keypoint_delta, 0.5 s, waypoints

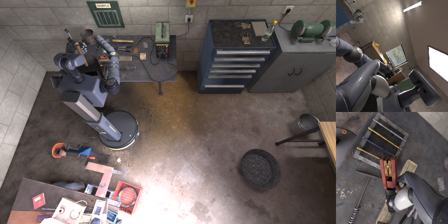R -651 1344 1279, 64 77 -9, -76 64 12, 23, tips 15 27 125, 21 65 126, 3 65 125, -12 58 122, -27 61 109. L -719 957 982, 18 -24 -95, -98 0 -18, 21, tips 16 -28 124, 20 -65 126, 5 -65 126, -12 -64 122, -28 -59 108. Base. Camera 2280, -1 91 41, 100 1 0

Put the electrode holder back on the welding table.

R497500500488511502512491499t499524492i499486496m501492497r500497499l500499500 L500499499515500503486500497t502464485i500521492m500509496r501505498l501501500 B500500500
